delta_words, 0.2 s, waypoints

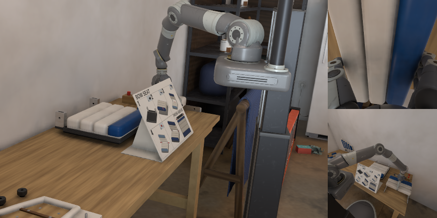R 32 622 2261, 7 100 -2, -94 7 33, 152, tips 0 -111 164, 30 101 172, 0 101 172, -30 102 172. Base. Camera 679, 2 28 96, 100 -7 0

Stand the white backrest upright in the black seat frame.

R right 1 tipaway 0t500537515i500478508m500479508r500479507
